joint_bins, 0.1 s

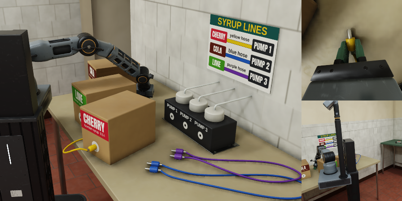R joints 72 77 53 -149 -40 -78, 315 -586 19, 39 -11 -91, -28 -96 0, 21. Torso joints 579. Base. Camera -1419 -467 751, 92 -8 -39, -8 -100 0

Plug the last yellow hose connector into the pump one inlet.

128 127 129 128 128 128 0 128 128 128 128
